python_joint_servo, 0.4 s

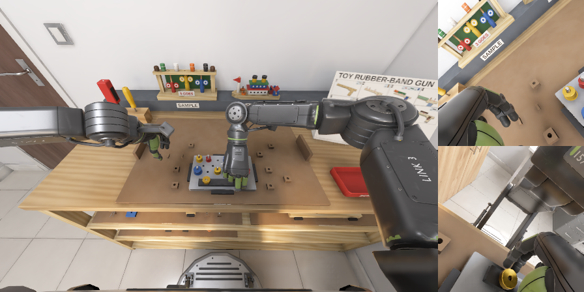R joints 97 21 -105 90 130 -91 -113, 369 -67 50, 1 -1 -100, -100 5 -1, 32, tips 14 23 125, 24 70 126, 7 70 125, -10 40 66, -21 39 60. L joints 122 57 -117 131 -113 68 -103, 430 193 127, 0 1 -100, -100 6 0, 34, tips 16 -22 124, 24 -71 125, 6 -71 125, -10 -40 66, -21 -39 59. Torso joints 363. Base. Head 0 46. Camera 103 1 492, 69 0 -72, 0 -100 0
right.servo_j([1.689, 0.364, -1.839, 1.569, 2.274, -1.586, -1.973])
right.gripper.move(0.032)
right.move_thumb(0.014, 0.023, 0.125)
right.move_index(0.024, 0.070, 0.126)
right.move_middle(0.007, 0.070, 0.125)
right.move_ring(-0.010, 0.040, 0.066)
right.move_little(-0.021, 0.039, 0.060)
left.servo_j([2.134, 0.988, -2.045, 2.294, -1.981, 1.181, -1.799])
left.gripper.move(0.034)
left.move_thumb(0.016, -0.022, 0.124)
left.move_index(0.024, -0.071, 0.125)
left.move_middle(0.006, -0.071, 0.125)
left.move_ring(-0.010, -0.040, 0.066)
left.move_little(-0.021, -0.039, 0.059)
torso.move(0.363)
base.move(0.000, 0.000, 0.000)
head.move(0.002, 0.802)

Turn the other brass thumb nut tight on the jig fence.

right.servo_j([1.713, 0.170, -1.859, 1.590, 2.047, -1.865, -2.566])
right.gripper.move(0.017)
right.move_thumb(0.015, 0.028, 0.125)
right.move_index(0.024, 0.065, 0.126)
right.move_middle(0.007, 0.068, 0.125)
right.move_ring(-0.010, 0.040, 0.065)
right.move_little(-0.021, 0.039, 0.059)
left.servo_j([2.134, 0.988, -2.045, 2.294, -1.980, 1.180, -1.799])
left.move_thumb(0.015, -0.022, 0.124)
left.move_index(0.024, -0.072, 0.125)
left.move_little(-0.022, -0.039, 0.059)
